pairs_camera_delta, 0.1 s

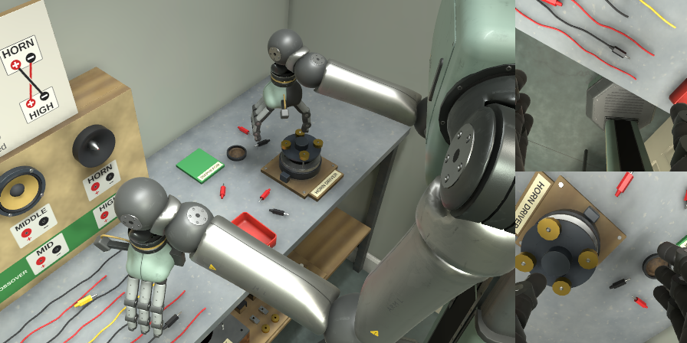R 57 -108 1271, -1 69 72, -100 6 -7, 102, tips 0 -62 146, 23 59 147, 0 58 147, -23 59 147. L -171 208 906, -1 69 72, 25 -69 67, 126, tips 0 76 145, 23 -74 147, 0 -74 147, -23 -74 147. Base. Camera 1001, 1 -69 -72

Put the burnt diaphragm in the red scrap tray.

R: position x=-39 y=-14 z=+17 rotation rx=-0.2 ry=+6.3 rz=+6.4 grip=-14 thumb thumb_x=+0 thumb_y=+6 thumb_z=-1 index index_x=+0 index_y=-11 index_z=+0 middle middle_x=+0 middle_y=-11 middle_z=+0 ring ring_x=+0 ring_y=-11 ring_z=+0 | L: position x=+0 y=+0 z=+0 rotation rx=-0.1 ry=+0.0 rz=+0.0 | base forward=+0 left=+0 turn_left=+0.0
